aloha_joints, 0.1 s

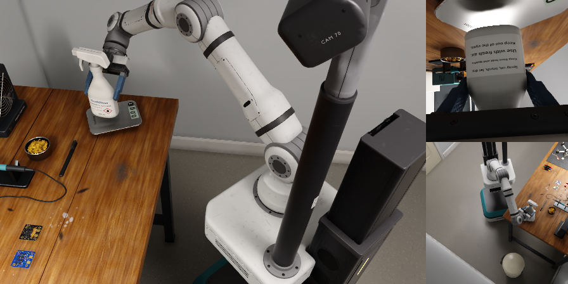R joints -7 49 73 49 96 -133, 601 233 966, -52 69 -50, -80 -60 0, 79. Torso joints 443. Camera -297 587 1736, 51 -46 -73, -64 -77 3
[-0.121, 0.862, 1.272, 0.848, 1.670, -2.313, 0.72, 0.443]

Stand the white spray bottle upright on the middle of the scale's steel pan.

[-0.118, 0.872, 1.273, 0.860, 1.678, -2.321, 0.64, 0.443]
